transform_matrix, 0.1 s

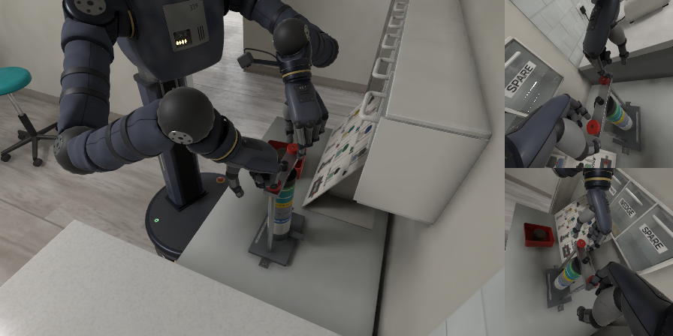R 582 -200 252, 0 0 -100, 31 95 0, 21, tips 15 19 124, 16 67 124, 6 44 74, -10 40 66, -22 39 60. L 556 -48 251, 0 0 -100, -89 46 0, 25, tips 15 -19 124, 15 -75 126, 7 -43 74, -10 -40 66, -22 -39 59. Camera 866 -473 661, -53 51 -68, 69 72 0
right matrix: -0.950 0.312 -0.001 0.582 0.312 0.950 0.001 -0.200 0.001 0.001 -1.000 0.252; gripper: 0.021; thumb: 0.015 0.019 0.124; index: 0.016 0.067 0.124; middle: 0.006 0.044 0.074; ring: -0.010 0.040 0.066; little: -0.022 0.039 0.060
left matrix: -0.461 -0.887 0.003 0.556 -0.887 0.461 0.001 -0.048 -0.002 -0.003 -1.000 0.251; gripper: 0.025; thumb: 0.015 -0.019 0.124; index: 0.015 -0.075 0.126; middle: 0.007 -0.043 0.074; ring: -0.010 -0.040 0.066; little: -0.022 -0.039 0.059

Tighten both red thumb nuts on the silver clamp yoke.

right matrix: -0.954 0.301 -0.005 0.577 0.301 0.954 -0.002 -0.180 0.004 -0.003 -1.000 0.251; gripper: 0.023; thumb: 0.015 0.020 0.124; index: 0.017 0.072 0.125
left matrix: -0.459 -0.888 0.004 0.556 -0.888 0.459 -0.001 -0.046 -0.001 -0.004 -1.000 0.251; thumb: 0.015 -0.020 0.124; little: -0.021 -0.039 0.059
